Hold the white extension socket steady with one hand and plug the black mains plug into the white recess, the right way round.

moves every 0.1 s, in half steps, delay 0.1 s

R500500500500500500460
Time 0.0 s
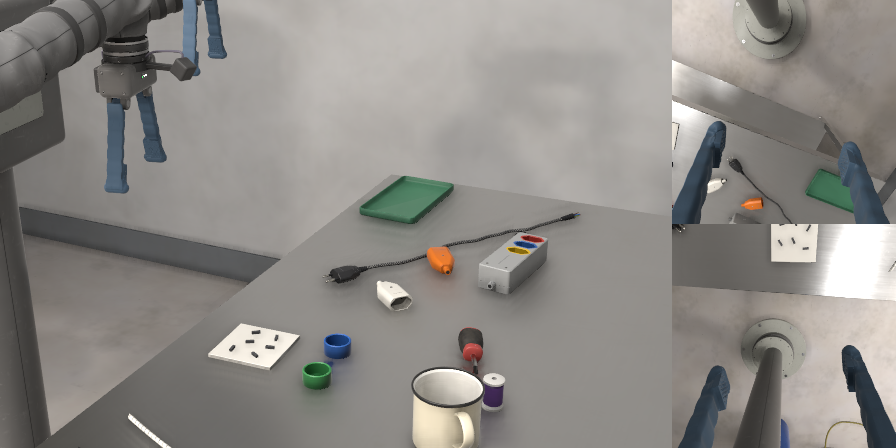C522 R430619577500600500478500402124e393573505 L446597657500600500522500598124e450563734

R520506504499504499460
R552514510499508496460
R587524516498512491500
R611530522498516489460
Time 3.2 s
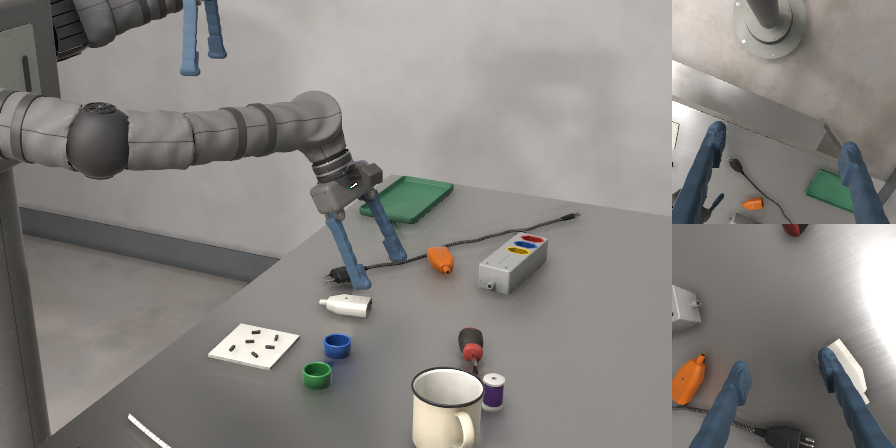C522 R520664590541591489437519424076e424598555 L446597657500600500522500598124e450563734

R460496479491460490500
R463498480488460489500
R464498481488460489500
R466500483486460488500
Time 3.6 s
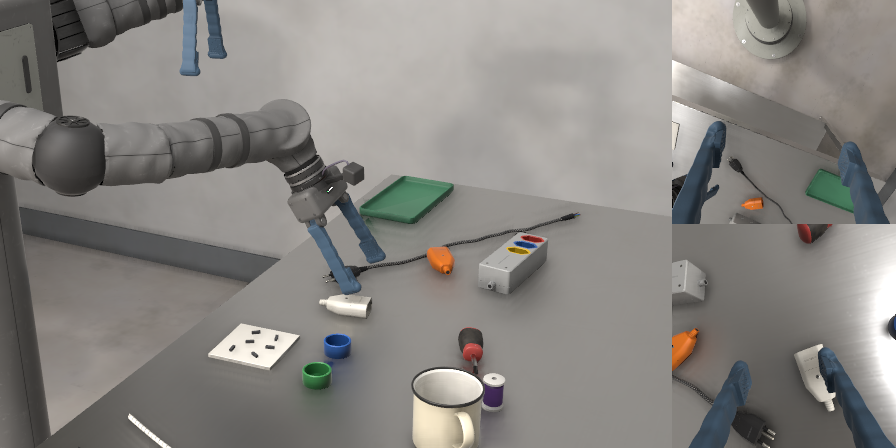C522 R514664586549587493458517411076e418598539 L446597657500600500522500598124e450563734

R468502483486462488500
R474504486485462486500
R479504489485462486500e470510454
R484508491484464488500
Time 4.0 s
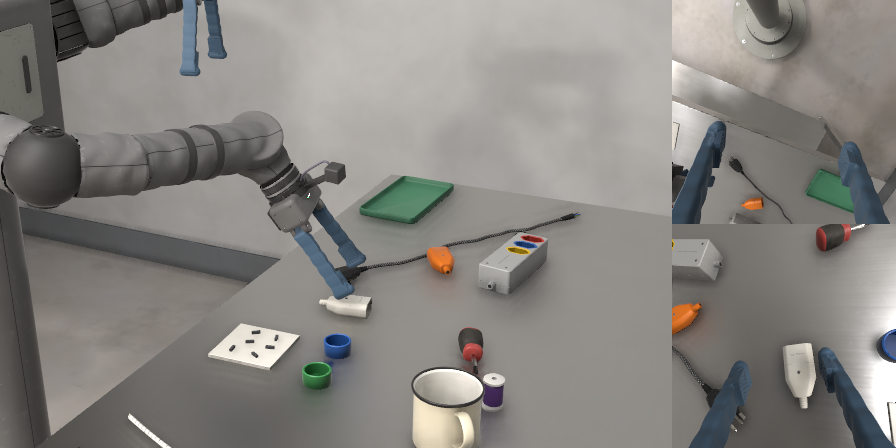C522 R508664584557582499483510402076e412599526 L446597657500600500522500598124e450563734

R491508492484466488500
R496510496485470486500
R501514499488474489500
R510528499491482492500
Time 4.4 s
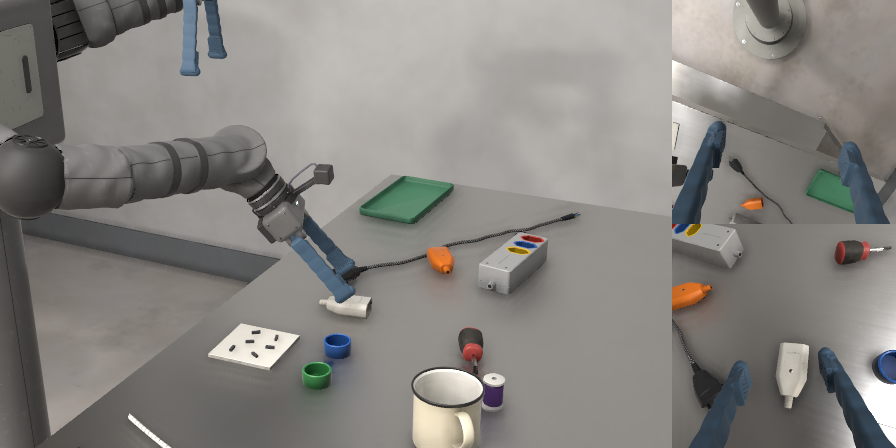C522 R507665583563578502500503400076e409600522 L446597657500600500522500598124e450563734

R520544501
R525550501
R523544501
R515530502
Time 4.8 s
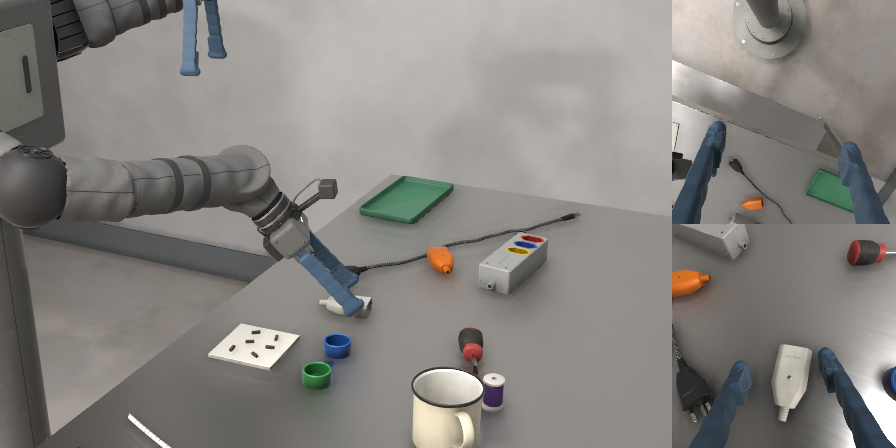C522 R510673583564577504507499400076e409605524 L446597657500600500522500598124e450563734

hold
hold
R500500500501500499460
R500500500500500500460
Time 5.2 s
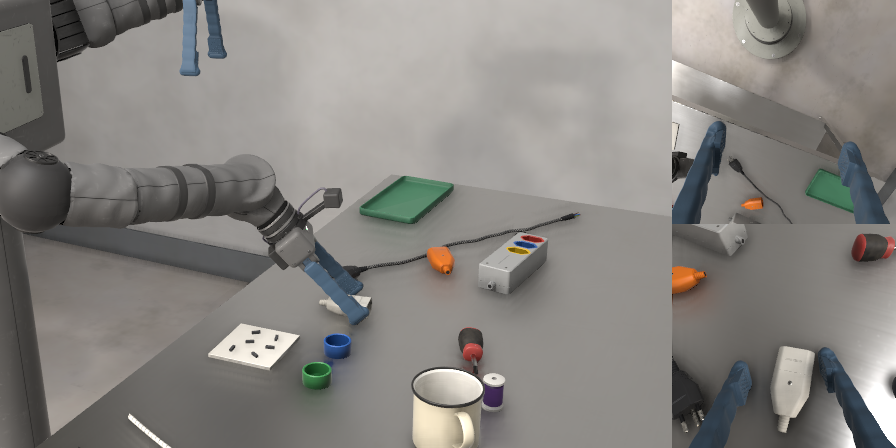C522 R511675583564577504506500400076e410606525 L446597657500600500522500598124e450563734

R500500500500500500460
R500500500500500500460
R500500500500500500460
R500500500500500500490
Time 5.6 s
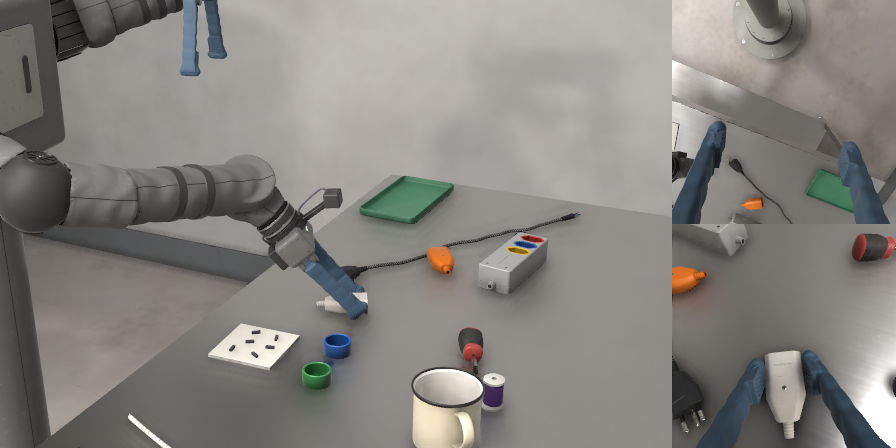C522 R511675583564577504507500400039e410606525 L446597657500600500522500598124e450563734

R500500500500500500490
R500500500500500500490
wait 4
R496476501511502506500 L524518484500494500460
R491454502521502511500 L549536467499488501460
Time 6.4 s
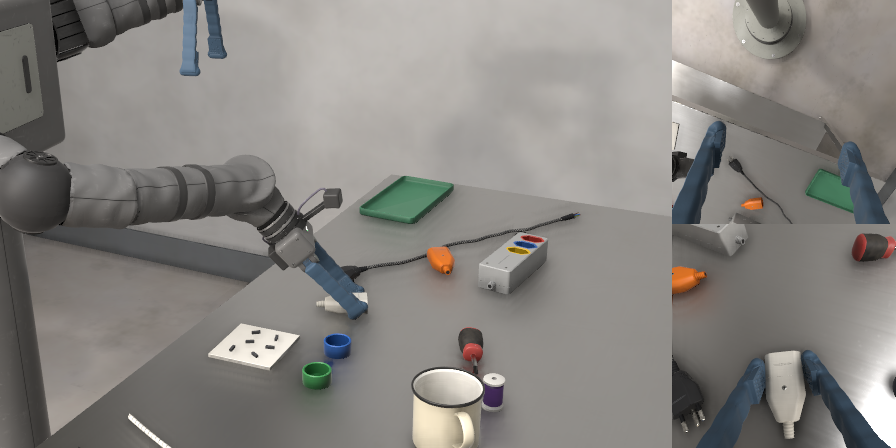C522 R511674583564577505506501400039e409606525 L447597656500600500521500598124e450563734

R484440503532502517500 L575556452500482503460
R477442504537502520500 L588566443500478503500
R473448508541502525500 L595572439500476500460
R470454508543502524500 L597574435499476499460
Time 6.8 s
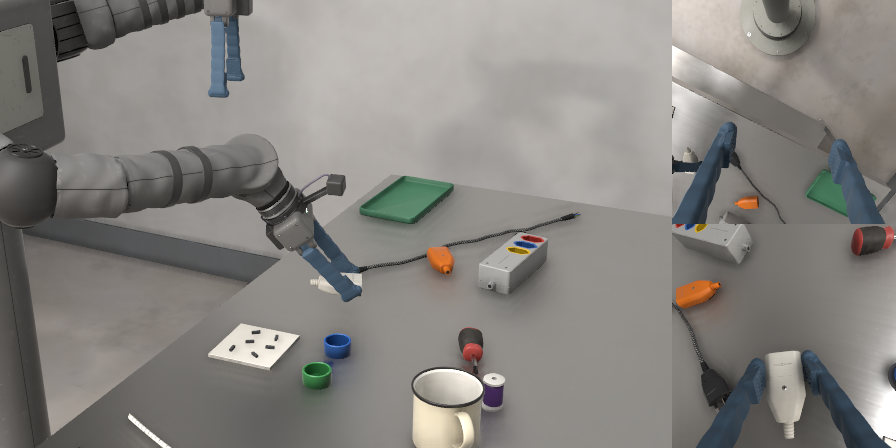C522 R508665584555581519503521402039e407602520 L460607647498600500510500600084e455568726

R468460510544502525500 L597576437497476500476e531548442
R465462509543502524500 L596578436497476500500e530552441
R465464509543502524500 L595580439497476500500e527552438
R464464511543504524500 L594582437499476499500e523548433
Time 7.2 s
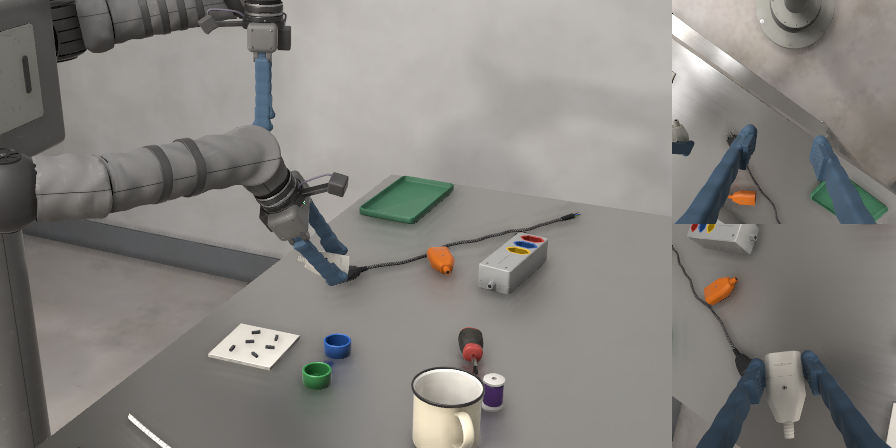C522 R502658585544581539497544410039e403602515 L477620637497600499496501600060e460576716

R461466511543504524500 L593584439499476499500e521548430
R457468512544504525500 L591586440499476501500e518550427
R453468513543502524500 L590590441499474501500
R447466515543502524500 L585592442499472501500
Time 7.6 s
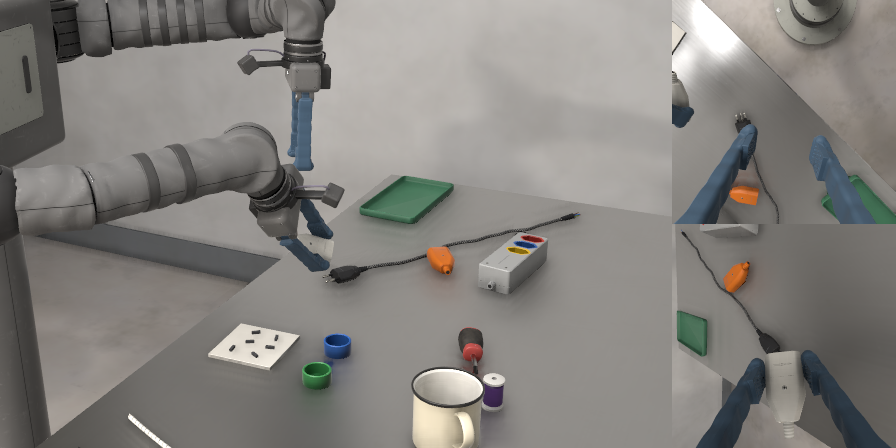C522 R495652587535574557487564424039e398606512 L492634626495600499482500598060e463584703

R441466521543502524500 L581598444499470499500
R436468525540504523500 L575602449499468499500
R435474532533504519500e461538481 L565608455500468500500
R440480535525504516500 L553608463499468501500
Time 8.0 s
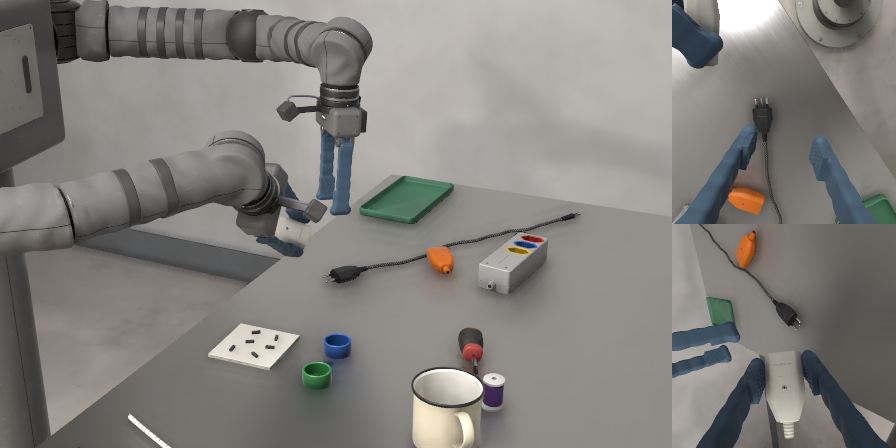C522 R485647591527564572476577441039e392611508 L505651618494600498464500593060e464592690

R457490527 L537600472499470501500
R476494516507500505500 L522586483500474500500
L510556491499482499500
L504530496
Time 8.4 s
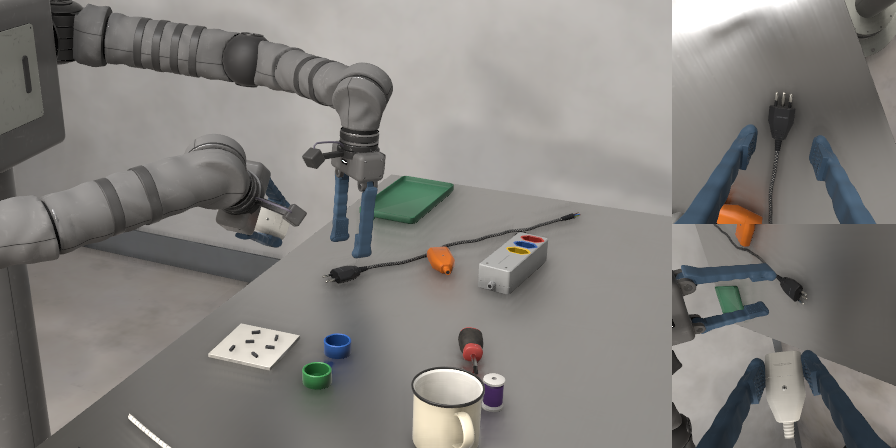C522 R479645595526560576473580446039e389614506 L510666614493600497450499587060e463600682

R500500500
hold
hold
hold
L501522499e496518493
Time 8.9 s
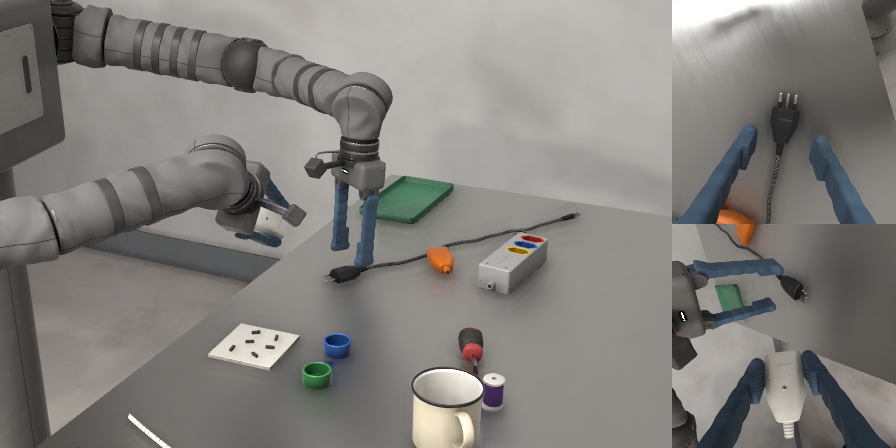C522 R479645595525560576473580446039e389614506 L510667614494600496449500586060e463601683

L503542497e494528487
L503554497e492534485
L500546497
L500530500
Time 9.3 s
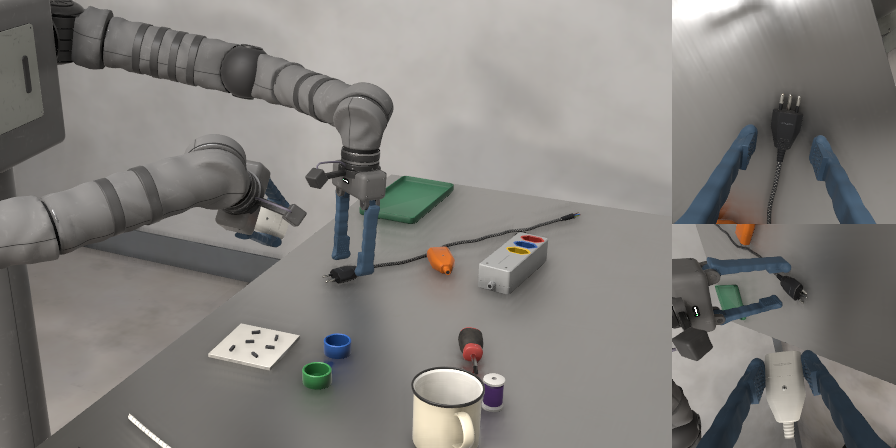C522 R479646595525560576473580446039e389614506 L510674613494600496449500586060e462606681

hold
hold
L500502500500500500460
L500502500500500500460
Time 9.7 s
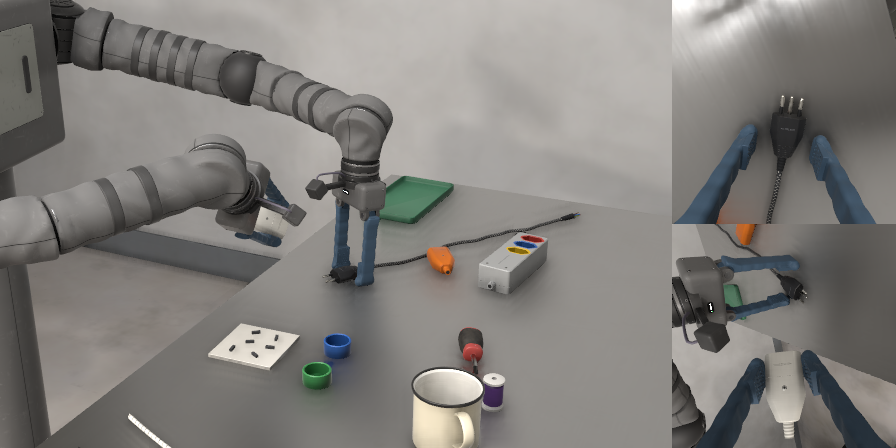C522 R479645595525560576473580446039e389614506 L510676613494600496449500586060e462607681

L500502500500500500490
L500502500500500500490
L499502499500500500461
hold
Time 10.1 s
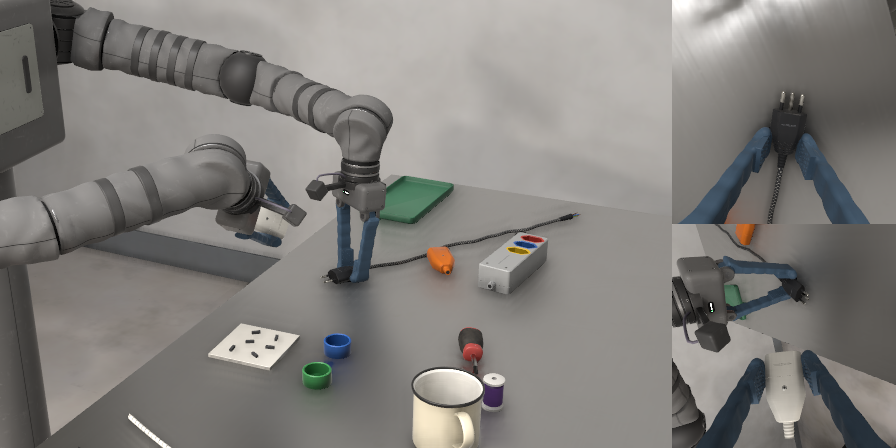C522 R479645595525560576473580446039e389614506 L510676613494600496449500586027e462607681

hold
L500500500
hold
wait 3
R503500506504500502500 L502468511495498497500
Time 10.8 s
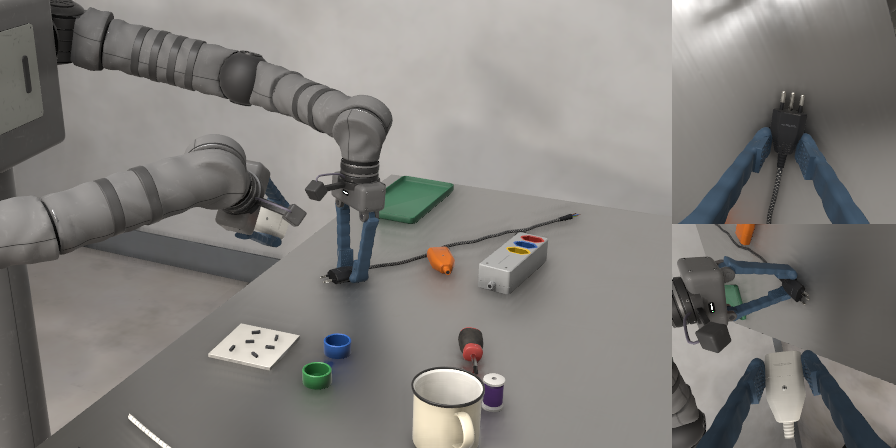C522 R479646595525560576473580446039e389614506 L510676613494600496449500586027e462607681

R507498510505500503500 L503438521489494494500
R510496518510500505500 L505422539478490490500
R513496521511502506500 L504434550468486488500
R516496526512502508500 L506452551460486488500
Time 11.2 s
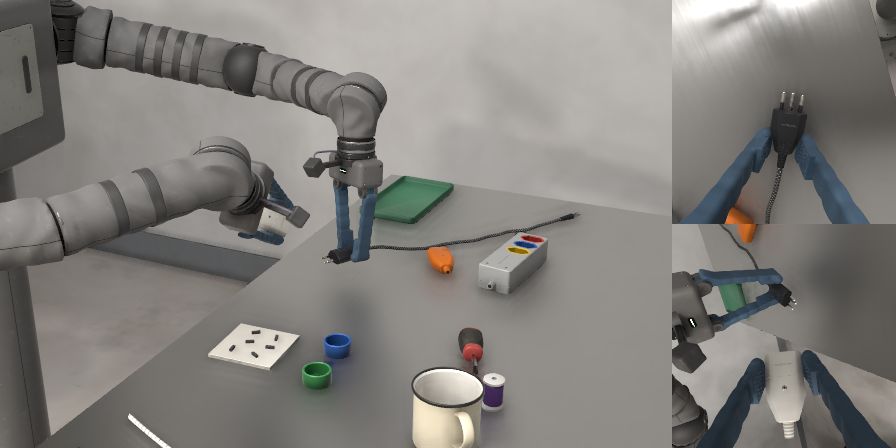C522 R481645597524558578471581449039e390615508 L510667617499599488446509584027e462605690

R518494529514502506500 L506464546454484488500
R519494534514502506500 L505474539452486489500
R522494534514502506500 L505480533454486490500e448566603
R521494535515502508500 L506484527454488490500
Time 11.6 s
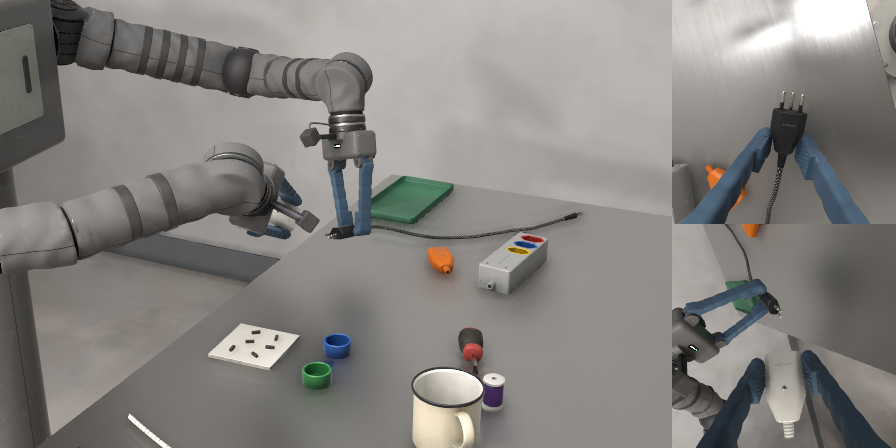C522 R484644601523552582467584456039e393617511 L511661625508593464441534573027e458612712

R522494534515502508500 L506486524454488490500
R522494537515502508500 L506488522452488489500
R524492535515502508500 L503488519451488490500
R524492535515502508500 L503490516451490490500
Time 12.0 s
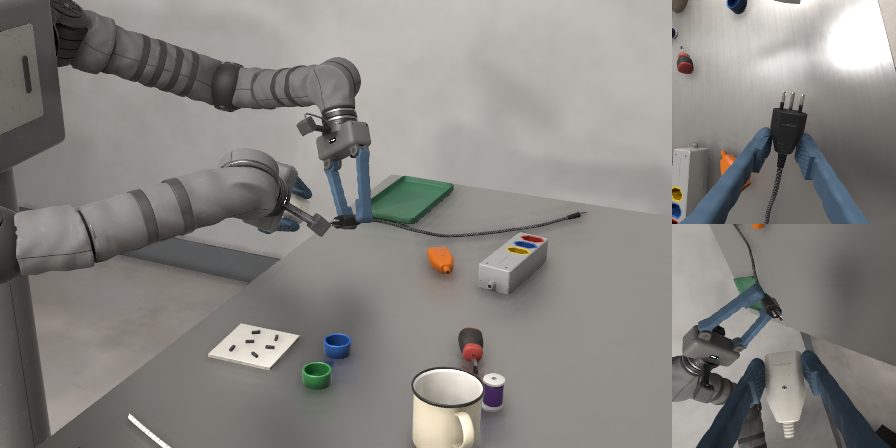C522 R488643608521545587462585464039e398620518 L512659629517577438439557554027e446625730

R524494535515502508500 L504488513451490490500
R521494535514502506500 L505490512451490490500
R521496535512502508500 L505488509451490490500
R521496532512502508500 L505490506451490490500
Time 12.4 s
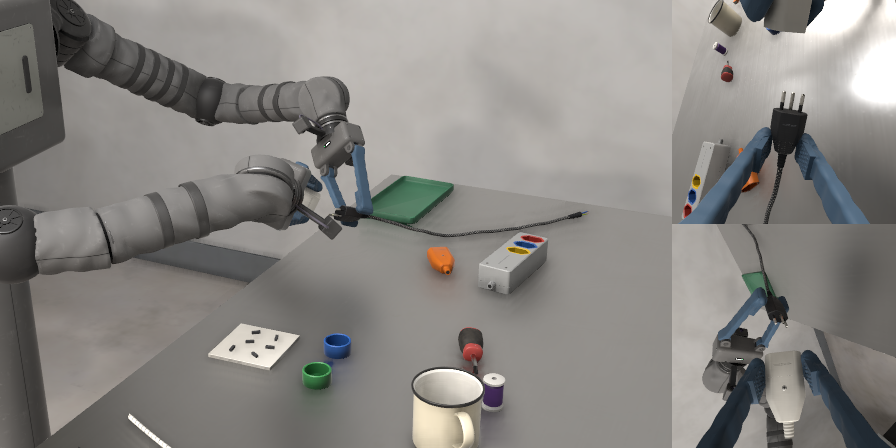C522 R492642614520539590458586472039e402622524 L513657631524556421439573532027e435635737

R520496531512502508500 L505488503452490489500
R517496528511502506500 L504488502452490489500
R514496525510502505500 L504488499452490489500
R516496524510502505500 L504488496454492490500
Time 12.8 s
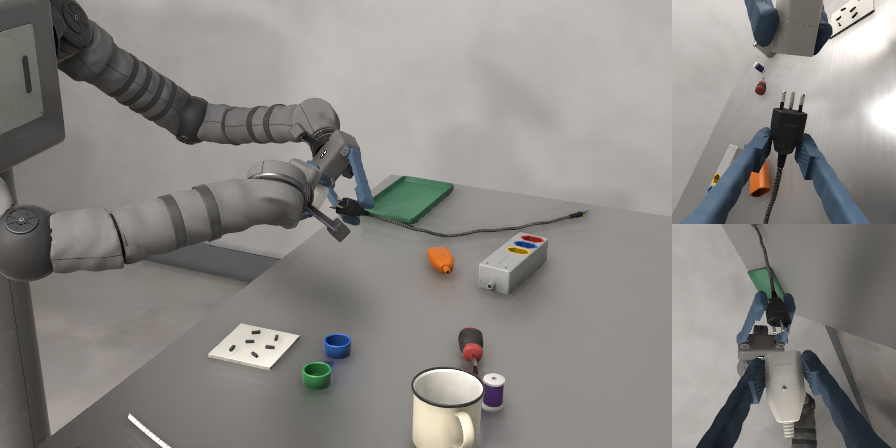C522 R495641619519534592454586478039e404624529 L513655631531530410443582508026e424646736

R514498522508500503500 L506490495457492491500
R513498521508500503500 L505490493461492492500
R509498516505500503500 L502492493469492493500
R507498510 L500494494480494496500
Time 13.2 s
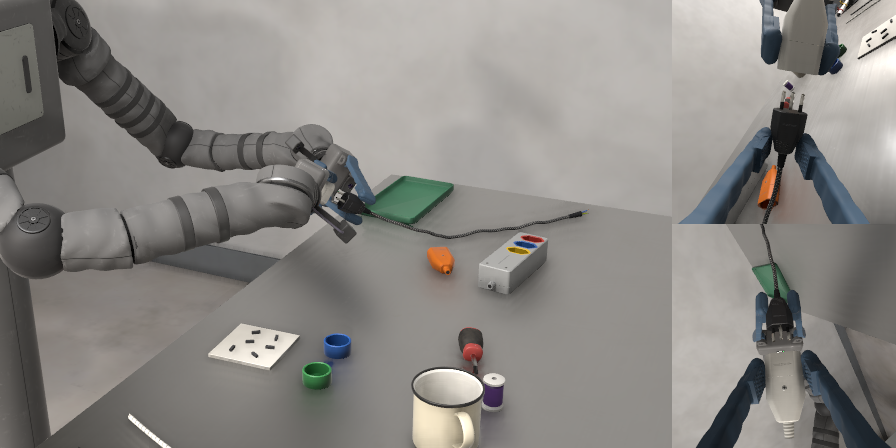C522 R497641623518530594453586482039e406625533 L514653630536507407447584486026e416657729

hold
hold
hold
hold
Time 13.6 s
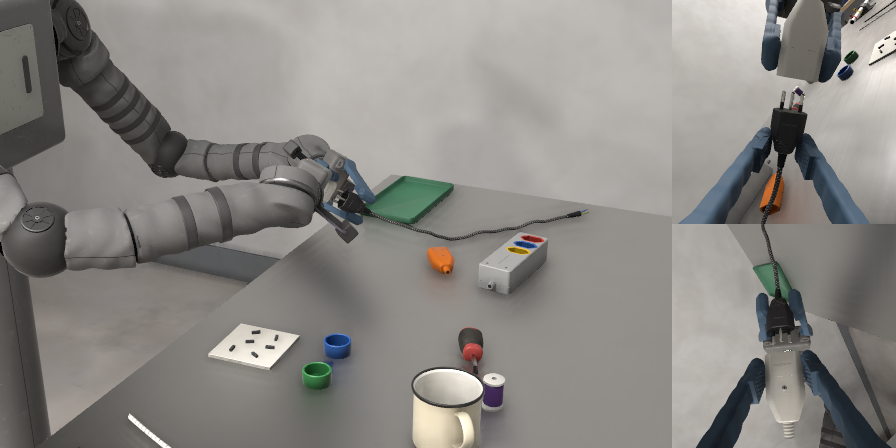C522 R497641623518530594452586482039e407625533 L514652630538503407448583482026e415659727

hold
hold
hold
hold
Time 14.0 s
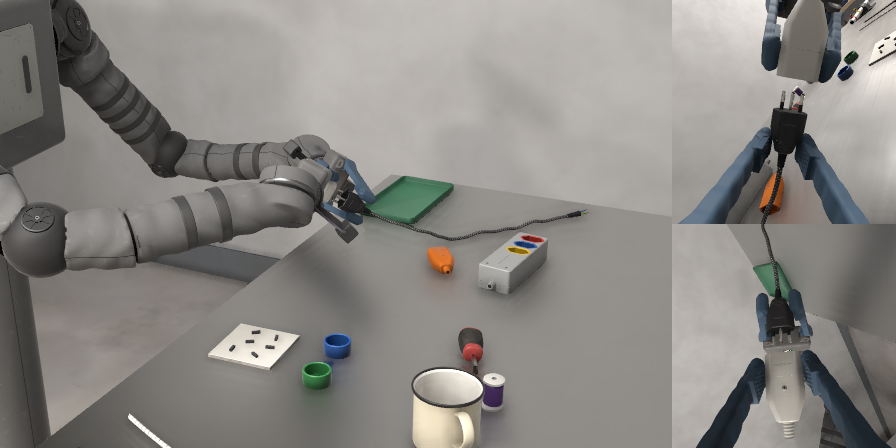C522 R497641623518530594452586482039e407625533 L514652630538503407448583482026e415659727

hold
hold
L493494493495502497500
L487488485490504495500
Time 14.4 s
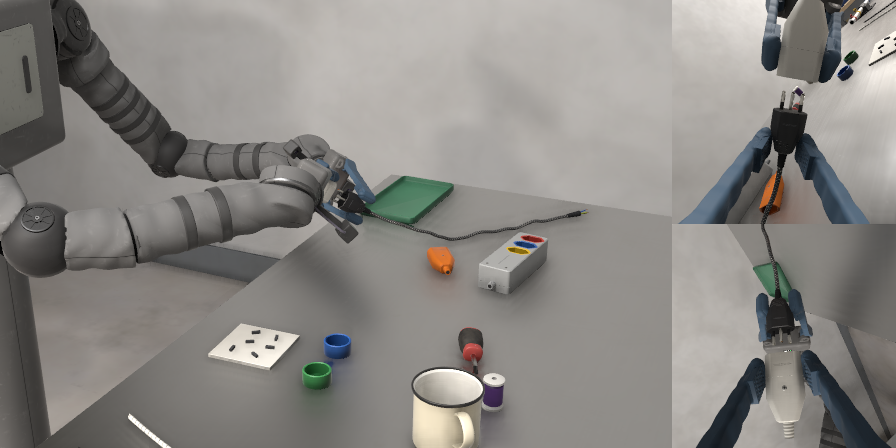C522 R497641623518530594452586482039e407625533 L514652629537503407448584482026e415659727

L480484480
L477482483495502497500
L477482489
L478484490e487506501
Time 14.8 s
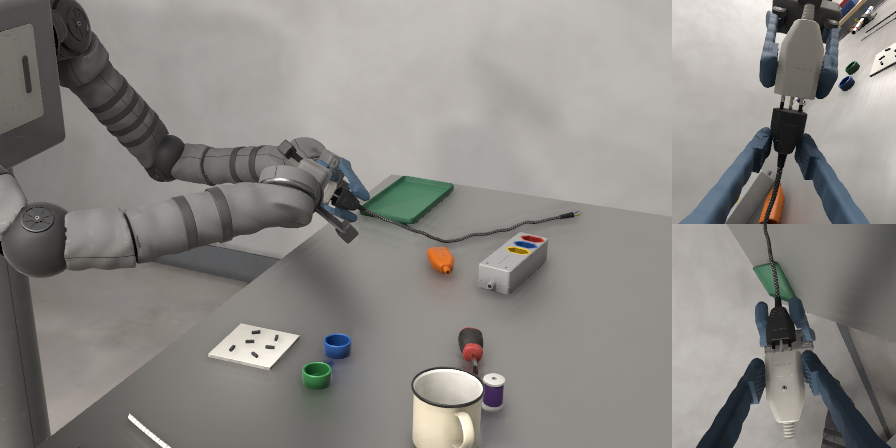C522 R497641623518530594452586482039e407625533 L511650627536499407450584479026e413660725

L481486490
L482486489
L481486488
L478484485
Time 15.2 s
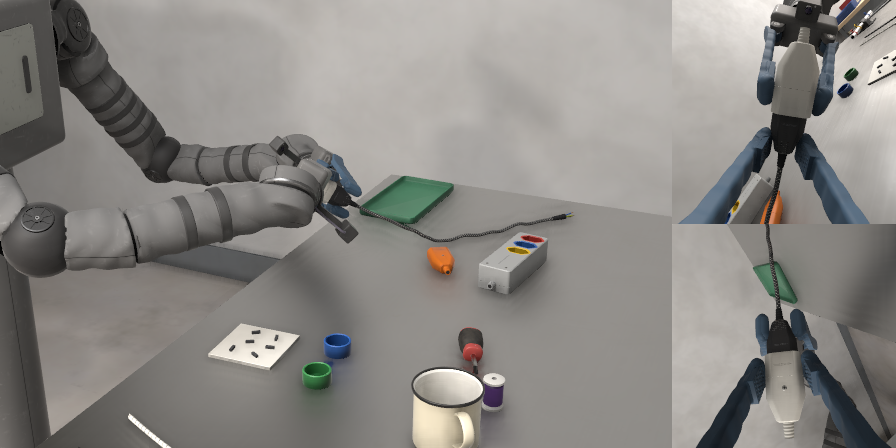C522 R497641623518529594452586482039e407625533 L508647625536498407450584479026e411661726

L473480479
L469478477
L469478477
R505506506500502500500 L468476473
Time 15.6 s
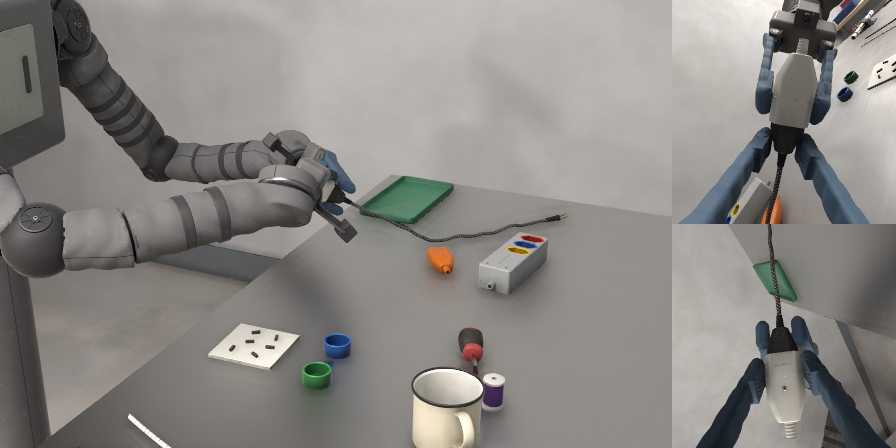C522 R496640622517529594452586482039e406625532 L505645624538499407450584479026e410661727

L470478476
L478484482
L491496492
L501504501
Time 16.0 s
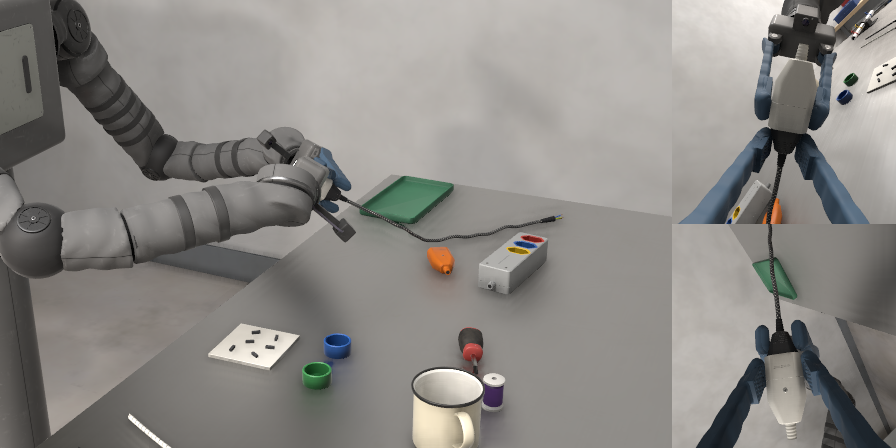C522 R496640622517529594451586483039e406625532 L504644623538499407450584479026e410661728

L509510508
L512510511
L509508508
hold
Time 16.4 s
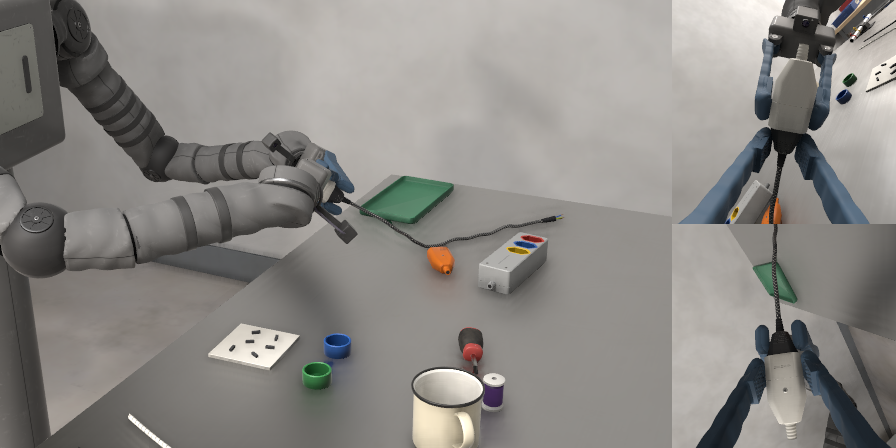C522 R497641623518529594452586483039e407625533 L505646624536498407450584479026e411661727

hold
hold
hold
L493494495499500499500
L486488491
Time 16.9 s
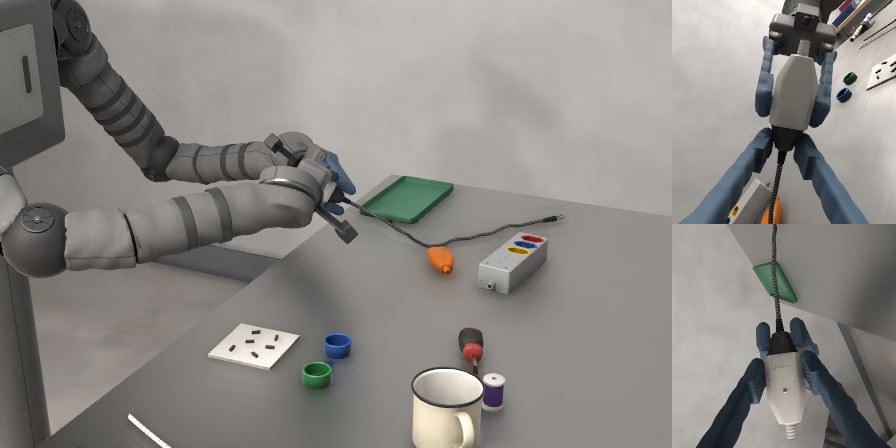C522 R497641623518529594452586483039e407625533 L506646624536498407450584479024e411661727

L478482485497502497500
L474480480496504496500
L470476476495506494500
L468476473493508495500
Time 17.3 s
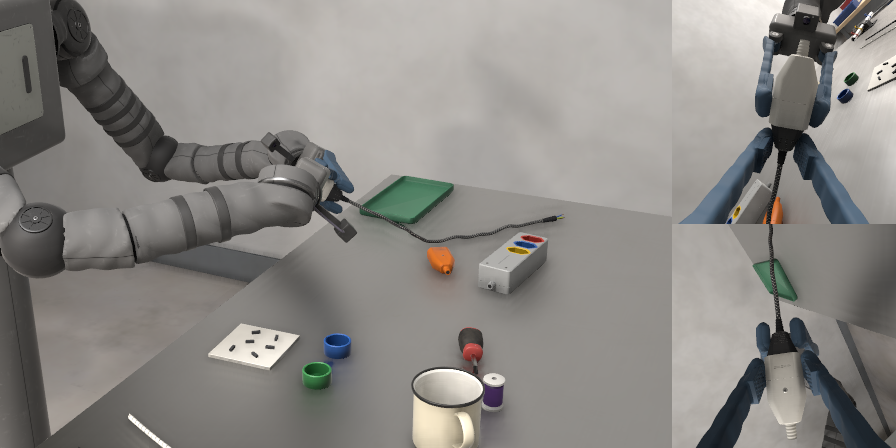C522 R496640623517529594452586483039e407625533 L505645624537498407451584478023e410661727

L467478476
L474484480
L492494494
L505504503
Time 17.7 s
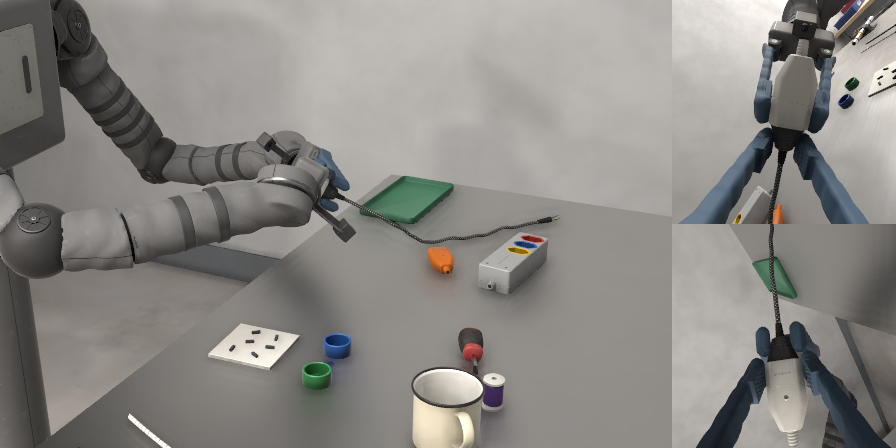C522 R496639622517529594451586483039e406625532 L503643622536496407452585478023e410662726

L514510509
L518512514
L514510512
hold
